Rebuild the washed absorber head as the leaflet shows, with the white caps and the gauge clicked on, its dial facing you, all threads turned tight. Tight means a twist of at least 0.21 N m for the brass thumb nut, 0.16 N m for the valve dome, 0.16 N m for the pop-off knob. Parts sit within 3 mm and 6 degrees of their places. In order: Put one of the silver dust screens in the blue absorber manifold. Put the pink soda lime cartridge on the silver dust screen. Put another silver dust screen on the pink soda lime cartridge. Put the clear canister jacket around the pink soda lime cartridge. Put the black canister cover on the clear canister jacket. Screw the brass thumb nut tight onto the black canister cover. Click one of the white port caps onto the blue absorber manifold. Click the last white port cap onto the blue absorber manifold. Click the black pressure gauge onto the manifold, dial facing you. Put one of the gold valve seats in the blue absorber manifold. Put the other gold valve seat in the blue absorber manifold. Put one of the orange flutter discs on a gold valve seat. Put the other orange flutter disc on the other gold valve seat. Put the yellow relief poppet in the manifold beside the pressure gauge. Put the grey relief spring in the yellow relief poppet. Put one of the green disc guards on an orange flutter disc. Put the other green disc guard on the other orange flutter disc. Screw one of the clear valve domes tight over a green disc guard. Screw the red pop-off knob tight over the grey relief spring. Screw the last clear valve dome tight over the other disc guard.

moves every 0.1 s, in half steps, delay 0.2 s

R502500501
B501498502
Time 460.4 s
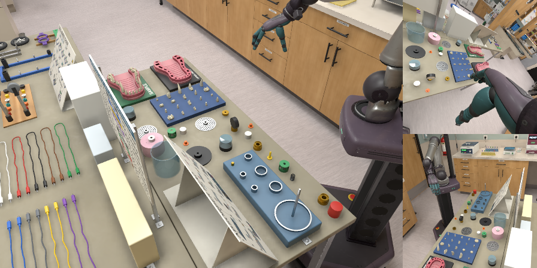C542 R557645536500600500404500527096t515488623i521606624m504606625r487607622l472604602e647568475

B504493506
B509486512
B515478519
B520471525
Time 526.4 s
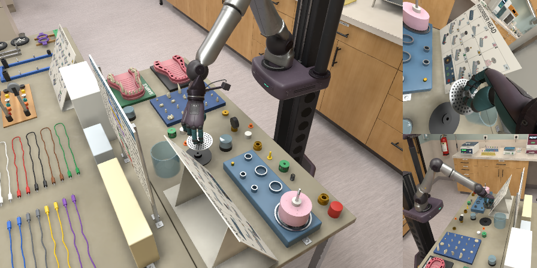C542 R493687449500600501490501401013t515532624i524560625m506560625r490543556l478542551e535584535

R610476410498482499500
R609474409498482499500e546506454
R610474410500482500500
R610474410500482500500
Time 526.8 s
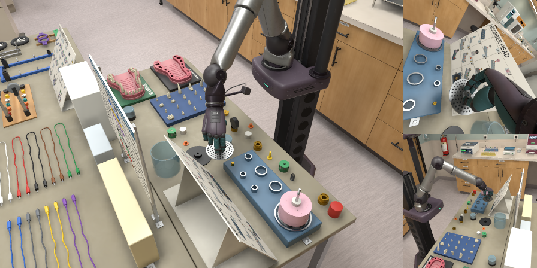C542 R508684436500600500499500400013t515532624i524560625m506560625r490543556l478542551e542584528

R610474410500482500500
R610476410500482500500
R609476409498482499500t502513496i498492497
R610474410498482499500
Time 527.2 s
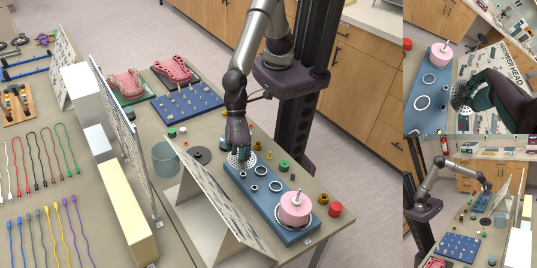C542 R528680419500600501510501401013t515532624i524560625m506560625r490543556l478542551e550587520

R610474410498484499500
R610474410500484500500
R608478411500484500500
R604484416500486500500
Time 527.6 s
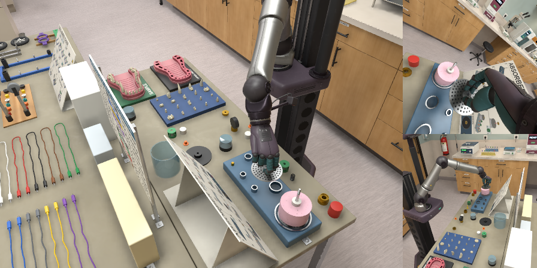C542 R544676406500600500519500402013t516532624i524559625m506560625r490543556l478542551e556591512

R588496429498488499500
R565514450497492501500
R540520470
hold
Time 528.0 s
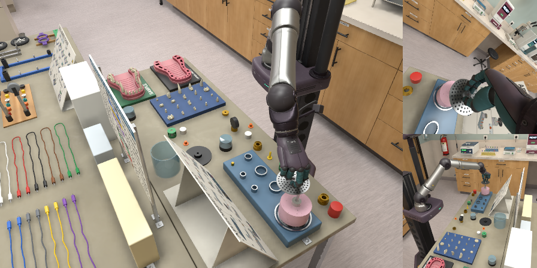C542 R558676393500600501526501403013t516532624i524559625m506560625r490543556l478542551e561599503

R508506497500498500500
hold
hold
hold
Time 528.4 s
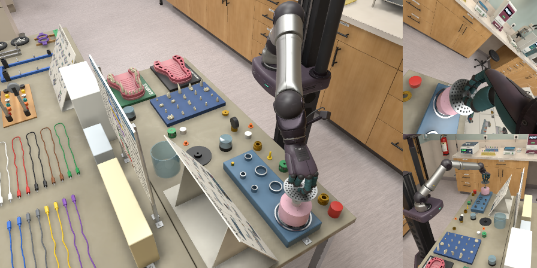C542 R561678391500600501527501404013t516532624i524559625m506560625r490543556l478542551e562601501

hold
hold
hold
R500496504
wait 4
R502500505497500501500
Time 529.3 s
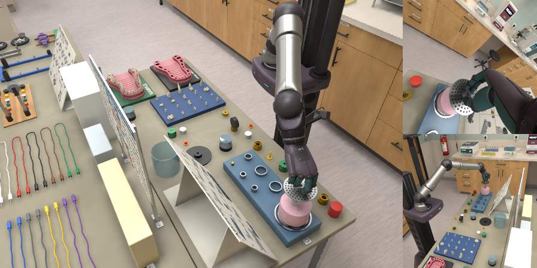C542 R561678391500600501527501404013t516532624i524559625m506560625r490543556l478542551e562601501

hold
R502502505
R500504504
R501506503
R501508503
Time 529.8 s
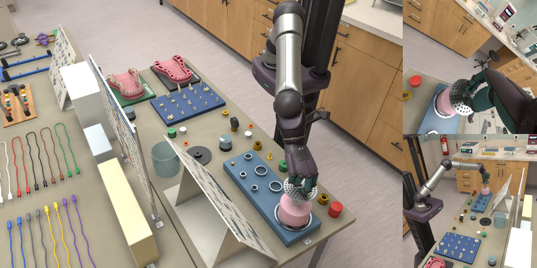C542 R561678392499600500527500404013t516532624i524559625m506560625r490543556l478542551e562600502

R501508503
R501506503
R500504504
hold
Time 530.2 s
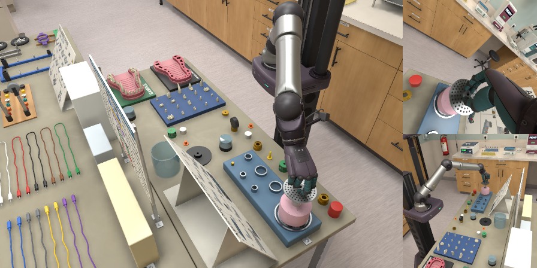C542 R561680392499600500527500404013t516532624i524559625m506560625r490543556l478542551e562601501

hold
hold
R501506503
R501516503e507508494
R501526503
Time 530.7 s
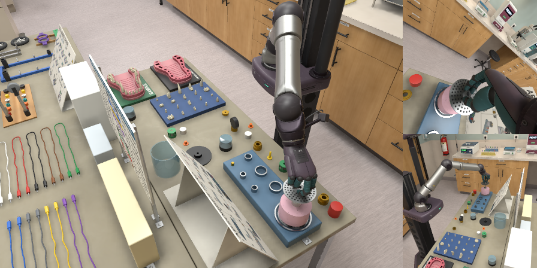C542 R561681392499600500527500404013t516532624i524559625m506560625r490543556l478542551e562601501

R501532503
R501534503
R501536503498500499500
R501534503
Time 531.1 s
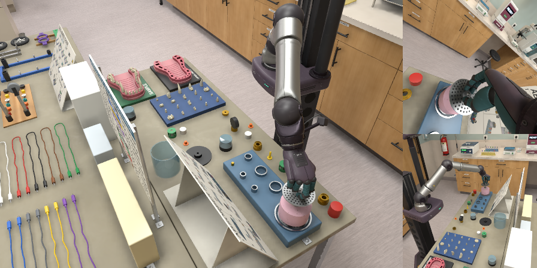C542 R561685392499600500527500404013t516532624i524559625m506560625r490543556l478542551e562603500

R501532503
R501526503
R501522503
hold
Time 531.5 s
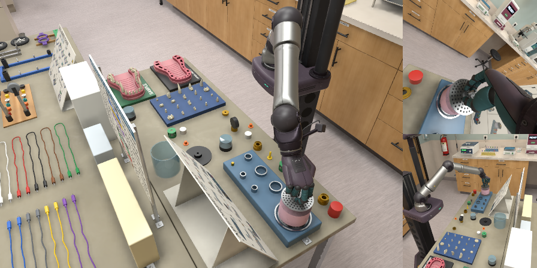C542 R561692392500600499527499404013t516532624i524559625m506560625r490543556l478542551e561605499

hold
R501500503
hold
hold
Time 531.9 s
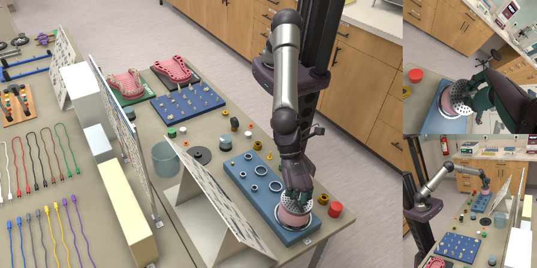C542 R561693392500600499527499404013t516532624i524559625m506560625r490543556l478542551e560605498

Rt500507498i499496499m500497499
R501496503t500499500i500499500m500499500
Rt500498500i500502500m500502500
R501492503t500496500i500504500m500504500
R501474503t500491500i500511500m500511500r500499502l500499501
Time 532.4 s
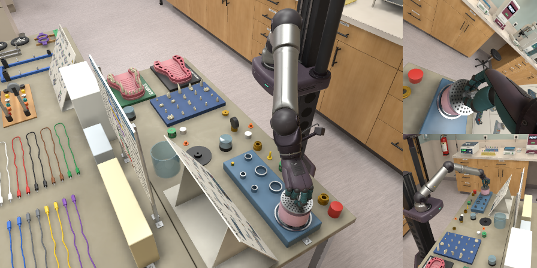C542 R561693392500600499527499404015t515530625i524560625m506560625r490543556l478542551e560605498

R501448503t500493500i500510500r500500504l500500503
R500416504r500499504l500499504
R493394512500502500500m500501500r500497504l501497504
R468406539500508500500r500497504l501498505
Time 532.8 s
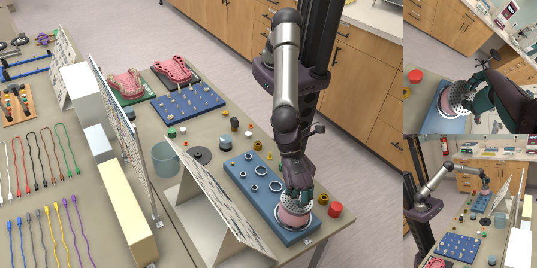C542 R561689392500600499527499404033t515522625i524570625m506571625r490543559l478541553e561603500

R442434565500512500500r500499505
R445468562
R465486540500506500500l500500501
Rt500501500l500500501
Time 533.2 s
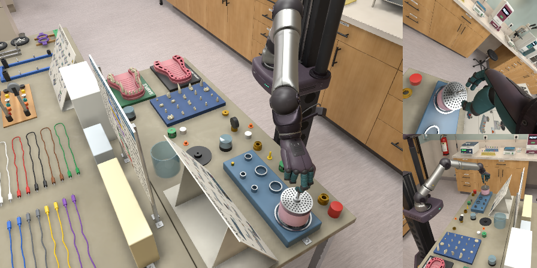C542 R555675397500600499523499403035t515522624i524572625m506571625r490540565l479539558e560594508

hold
hold
hold
Rt500498500i500503500m500501500
